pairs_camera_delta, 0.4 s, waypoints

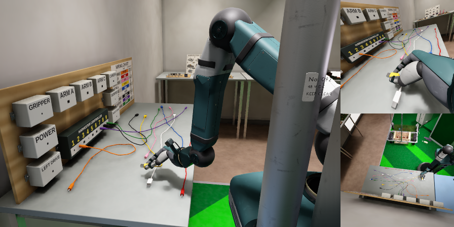R -78 186 846, -82 53 21, 5 -30 95, 4, tips 16 33 125, 16 59 126, 6 45 64. Base. Camera 491, -1 -95 -31

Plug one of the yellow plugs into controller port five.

position x=+30 y=-8 z=+25 rotation rx=+0.4 ry=+4.1 rz=+1.7 grip=-4 thumb thumb_x=+1 thumb_y=+7 thumb_z=-2 index index_x=+1 index_y=-8 index_z=-2 middle middle_x=+0 middle_y=+0 middle_z=+0 | base forward=+2 left=+0 turn_left=+3.4
